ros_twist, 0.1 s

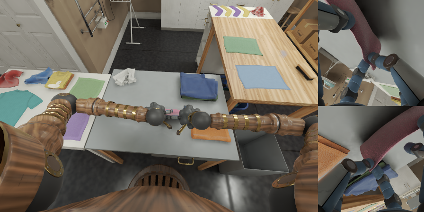R 516 -125 918, 53 11 -84, 83 16 54, 0, tips 0 -5 178, 116 0 177, 0 15 179, -115 0 177. L 517 74 920, 53 11 -84, -82 -16 -54, 1, tips 0 5 179, 116 0 177, 1 -15 180, -115 0 177. Base. Head 5 58. Camera 105 5 1674, 52 5 -85, 9 -100 0

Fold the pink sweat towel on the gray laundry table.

right_twist: {linear: {x: -0.005, y: 0.008, z: -0.009}, angular: {x: 0.00, y: 0.00, z: 0.00}}
right_gripper: {position: 0.000}
right_thumb: {thumb_x: 0.000, thumb_y: 0.000, thumb_z: 0.000}
right_index: {index_x: 0.000, index_y: 0.000, index_z: 0.000}
right_middle: {middle_x: 0.000, middle_y: 0.000, middle_z: 0.000}
right_ring: {ring_x: 0.000, ring_y: 0.000, ring_z: 0.000}
left_twist: {linear: {x: -0.007, y: 0.005, z: -0.006}, angular: {x: 0.00, y: 0.00, z: 0.00}}
left_gripper: {position: 0.000}
left_thumb: {thumb_x: 0.000, thumb_y: 0.000, thumb_z: 0.000}
left_index: {index_x: 0.000, index_y: 0.000, index_z: 0.000}
left_middle: {middle_x: 0.000, middle_y: 0.000, middle_z: 0.000}
left_ring: {ring_x: 0.000, ring_y: 0.000, ring_z: 0.000}
cmd_vel: {linear: {x: 0.000, y: 0.000}, angular: {z: 0.00}}
head: {pan: 0.00, tilt: 0.00}
